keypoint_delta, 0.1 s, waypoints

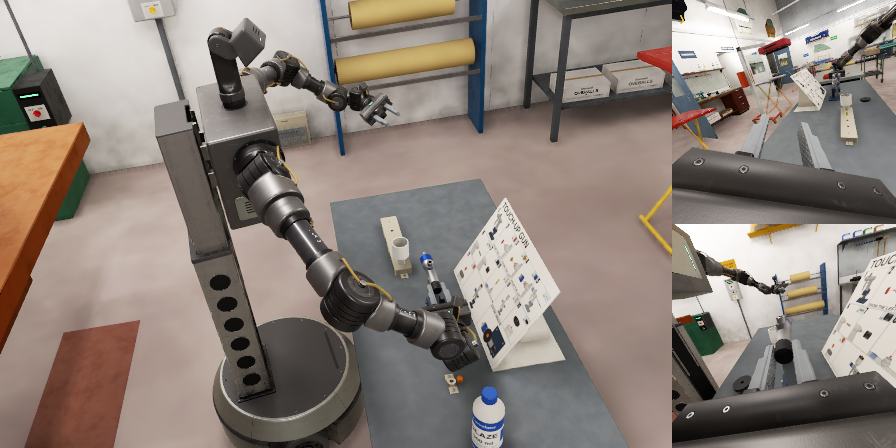R 126 1088 1111, -11 0 99, 99 -2 11, 23. L 72 999 1878, 51 -1 -86, -75 47 -46, 41. Base. Camera 1967, -7 61 79, 99 12 0

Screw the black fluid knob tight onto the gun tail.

R500500499515475502485525499 L500500499498499500499500500 B500500500
